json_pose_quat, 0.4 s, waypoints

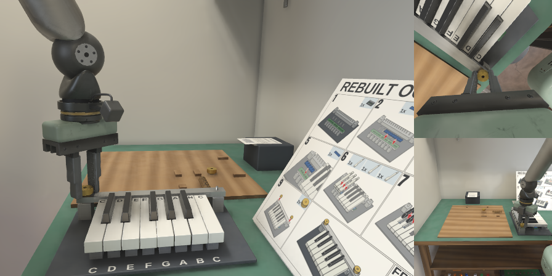R 176 -252 62, 0 0 -100, -70 72 0, 23. Base. Camera -345 -347 262, 95 -22 -21, -21 -98 4
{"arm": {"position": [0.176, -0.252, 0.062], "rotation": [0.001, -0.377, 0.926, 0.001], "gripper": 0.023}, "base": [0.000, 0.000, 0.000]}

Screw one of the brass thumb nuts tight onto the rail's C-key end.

{"arm": {"position": [0.175, -0.252, 0.062], "rotation": [0.001, -0.273, 0.962, 0.001], "gripper": 0.000}}
